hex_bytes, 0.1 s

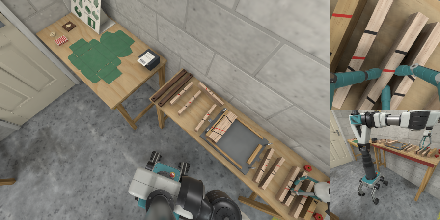R 699 924 -87, 0 100 0, -72 0 70, 25, tips 0 -12 199, 18 12 200, -18 12 200. Base. Head 20 69. Camera 1785, -1 93 37, 100 1 0

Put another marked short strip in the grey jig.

7FF7FE741800800800F15800800800800800800800800800800800800800800
